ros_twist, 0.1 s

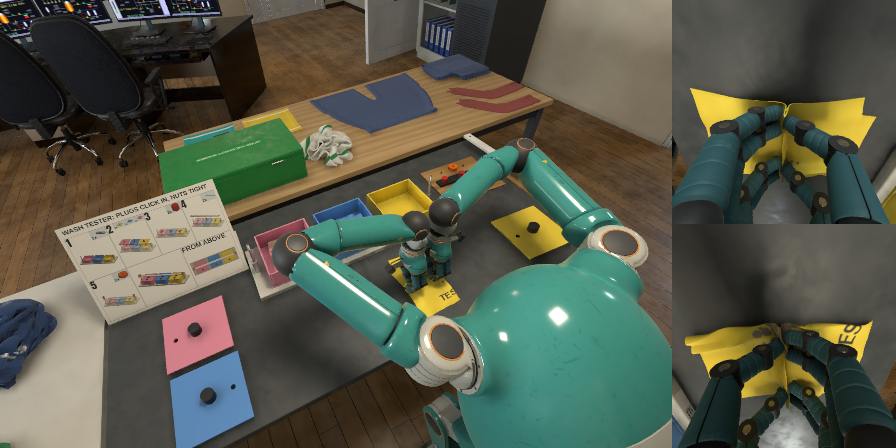R 350 19 22, -2 2 -100, -100 1 2, 0, tips 0 -8 143, 12 8 145, -12 8 145. L 350 96 23, -1 -2 -100, 100 -1 -1, 0, tips 0 8 143, 12 -9 146, -12 -9 146. Base. Camera -93 468 850, 66 -25 -71, -43 -90 -9

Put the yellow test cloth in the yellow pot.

right_twist: {linear: {x: -0.005, y: -0.002, z: 0.079}, angular: {x: 0.00, y: 0.00, z: 0.00}}
right_gripper: {position: 0.000}
right_thumb: {thumb_x: 0.000, thumb_y: 0.000, thumb_z: 0.000}
right_index: {index_x: 0.000, index_y: 0.000, index_z: 0.000}
right_middle: {middle_x: 0.000, middle_y: 0.000, middle_z: 0.000}
left_twist: {linear: {x: 0.001, y: -0.004, z: 0.079}, angular: {x: 0.00, y: 0.00, z: 0.00}}
left_gripper: {position: 0.000}
left_thumb: {thumb_x: 0.000, thumb_y: 0.000, thumb_z: 0.000}
left_index: {index_x: 0.000, index_y: 0.000, index_z: 0.000}
left_middle: {middle_x: 0.000, middle_y: 0.000, middle_z: 0.000}
cmd_vel: {linear: {x: 0.000, y: 0.000}, angular: {z: 0.00}}
